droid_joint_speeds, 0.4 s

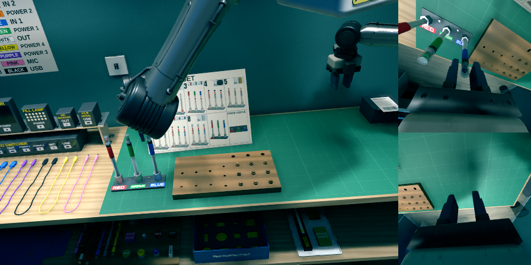R joints -25 32 -19 125 18 -89 55, 210 -260 249, 0 0 -100, -39 -92 0, 32. L joints 1 40 -20 90 39 -78 2, 383 407 207, 0 0 -100, -22 -98 0, 26. Torso joints 704. Base. Camera -465 608 770, 75 -34 -56, -47 -88 -9

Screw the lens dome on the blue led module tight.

[0.00, 0.00, 0.00, 0.00, 0.00, 0.00, 0.00, 0.66, -0.10, -0.36, 0.48, 0.00, -0.34, -0.25, 1.59, 0.72, 0.000, 0.000, 0.000, 0.000]
